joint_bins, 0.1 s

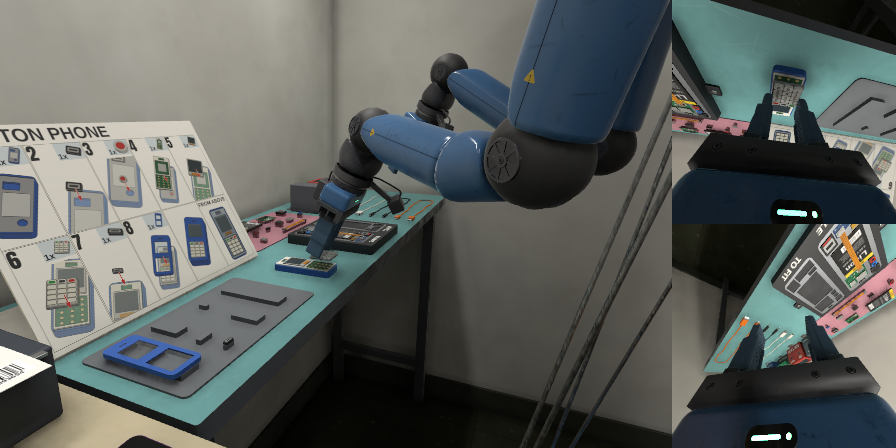R joints 12 0 121 0 -96 21, 494 -303 160, 41 -9 -91, 51 85 15, 58. L joints -32 9 90 -17 -81 44, 518 12 51, 41 8 -91, -19 98 0, 32. Torso joints 751. Base. Camera 97 620 284, 52 -82 -25, -84 -54 1

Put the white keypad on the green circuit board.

128 128 128 128 128 128 156 128 128 128 128 128 128 80 128 128 128 128
